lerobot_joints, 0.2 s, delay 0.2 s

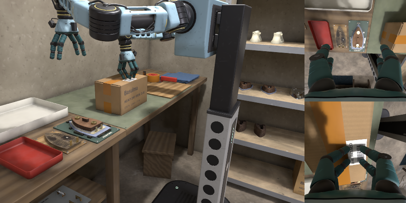R joints 72 10 -84 86 80 -93 -105, 406 35 178, -14 0 -99, -99 -1 14, 21, tips 18 -20 132, 19 18 131, -19 18 131, -19 -20 131. L joints 69 72 -53 100 86 -108 117, 452 393 330, 0 0 -100, 2 -100 0, 112, tips 19 65 131, 19 -66 131, -19 -65 131, -19 66 131. Torso joints 797. Base. Camera -299 1062 472, 45 -83 -33, -87 -49 3
{"right_j1.pos": 71.5, "right_j2.pos": 9.8, "right_j3.pos": -84.1, "right_j4.pos": 86.0, "right_j5.pos": 79.5, "right_j6.pos": -93.0, "right_j7.pos": -105.0, "right_grip.pos": 19, "right_thumb_x.pos": 18.1, "right_thumb_y.pos": -19.5, "right_thumb_z.pos": 131.7, "right_index_x.pos": 18.6, "right_index_y.pos": 18.0, "right_index_z.pos": 131.0, "right_middle_x.pos": -18.6, "right_middle_y.pos": 18.0, "right_middle_z.pos": 131.1, "right_ring_x.pos": -18.6, "right_ring_y.pos": -20.4, "right_ring_z.pos": 131.5, "left_j1.pos": 69.0, "left_j2.pos": 71.8, "left_j3.pos": -53.0, "left_j4.pos": 99.9, "left_j5.pos": 86.3, "left_j6.pos": -107.7, "left_j7.pos": 116.7, "left_grip.pos": 100, "left_thumb_x.pos": 18.6, "left_thumb_y.pos": 65.4, "left_thumb_z.pos": 131.3, "left_index_x.pos": 18.6, "left_index_y.pos": -66.1, "left_index_z.pos": 131.3, "left_middle_x.pos": -18.6, "left_middle_y.pos": -65.3, "left_middle_z.pos": 130.9, "left_ring_x.pos": -18.6, "left_ring_y.pos": 65.6, "left_ring_z.pos": 131.3, "t1.pos": 797.2, "forward.pos": 0.0, "left.pos": 0.0, "turn_left.pos": 0.0}

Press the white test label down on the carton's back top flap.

{"right_j1.pos": 70.9, "right_j2.pos": 14.1, "right_j3.pos": -85.5, "right_j4.pos": 94.4, "right_j5.pos": 79.6, "right_j6.pos": -92.4, "right_j7.pos": -100.6, "right_grip.pos": 23, "right_thumb_x.pos": 18.9, "right_thumb_y.pos": -24.4, "right_thumb_z.pos": 132.6, "right_index_x.pos": 18.6, "right_index_y.pos": 17.9, "right_index_z.pos": 131.4, "right_middle_x.pos": -18.6, "right_middle_y.pos": 17.7, "right_middle_z.pos": 131.5, "right_ring_x.pos": -18.6, "right_ring_y.pos": -19.3, "right_ring_z.pos": 131.6, "left_j1.pos": 69.0, "left_j2.pos": 71.9, "left_j3.pos": -53.0, "left_j4.pos": 100.3, "left_j5.pos": 86.3, "left_j6.pos": -107.8, "left_j7.pos": 117.0, "left_grip.pos": 100, "left_thumb_x.pos": 18.6, "left_thumb_y.pos": 66.1, "left_thumb_z.pos": 131.1, "left_index_x.pos": 18.6, "left_index_y.pos": -66.0, "left_index_z.pos": 131.4, "left_middle_x.pos": -18.6, "left_middle_y.pos": -66.0, "left_middle_z.pos": 130.8, "left_ring_x.pos": -18.6, "left_ring_y.pos": 65.4, "left_ring_z.pos": 131.8, "t1.pos": 797.4, "forward.pos": 0.0, "left.pos": 0.0, "turn_left.pos": 0.0}
